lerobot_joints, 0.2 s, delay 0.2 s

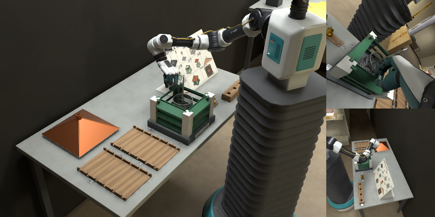R joints 12 50 90 91 -108 -110, 363 -397 198, 16 12 -98, -47 88 4, 14, tips 15 32 124, 24 61 126, 7 61 125, -10 41 66, -22 39 60. Torso joints 458. Base. Camera 1039 1080 1222, -32 -74 -58, -92 39 1
{"j1.pos": 12.2, "j2.pos": 50.0, "j3.pos": 90.4, "j4.pos": 91.4, "j5.pos": -108.2, "j6.pos": -109.9, "grip.pos": 14, "thumb_x.pos": 14.6, "thumb_y.pos": 32.4, "thumb_z.pos": 124.2, "index_x.pos": 23.8, "index_y.pos": 61.4, "index_z.pos": 125.6, "middle_x.pos": 6.7, "middle_y.pos": 61.0, "middle_z.pos": 124.8, "ring_x.pos": -10.2, "ring_y.pos": 40.6, "ring_z.pos": 66.1, "little_x.pos": -21.8, "little_y.pos": 39.0, "little_z.pos": 59.6, "t1.pos": 458.2, "forward.pos": 0.0, "left.pos": 0.0, "turn_left.pos": 0.0}

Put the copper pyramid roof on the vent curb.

{"j1.pos": 12.4, "j2.pos": 50.6, "j3.pos": 90.9, "j4.pos": 92.4, "j5.pos": -108.3, "j6.pos": -109.2, "grip.pos": 14, "thumb_x.pos": 14.6, "thumb_y.pos": 32.5, "thumb_z.pos": 124.2, "index_x.pos": 23.8, "index_y.pos": 61.3, "index_z.pos": 125.6, "middle_x.pos": 6.8, "middle_y.pos": 61.1, "middle_z.pos": 124.8, "ring_x.pos": -10.3, "ring_y.pos": 40.4, "ring_z.pos": 65.7, "little_x.pos": -21.6, "little_y.pos": 39.0, "little_z.pos": 59.8, "t1.pos": 458.2, "forward.pos": 0.1, "left.pos": 0.0, "turn_left.pos": 0.0}
